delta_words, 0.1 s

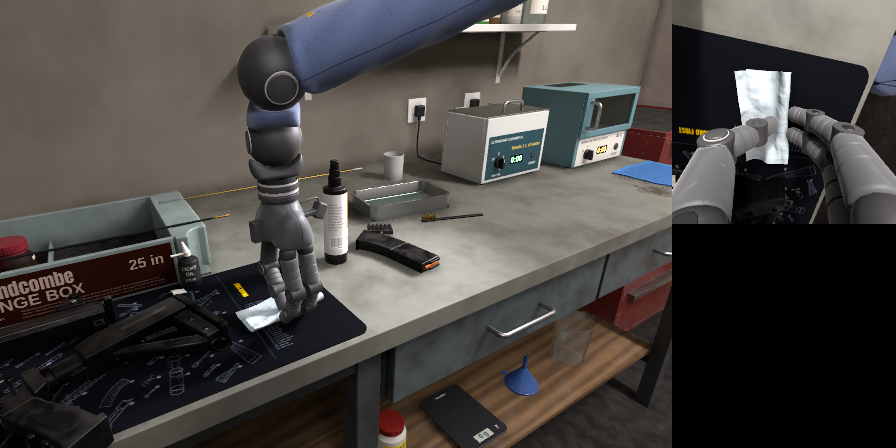R -82 393 600, 3 100 -4, 62 -4 -79, 10, tips 0 -18 176, 15 14 178, -15 14 178. Camera 419, -1 39 92, 100 1 0

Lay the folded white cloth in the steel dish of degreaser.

R down 3 away 1 tipaway 0 close 1t500497501i500495500m500494500
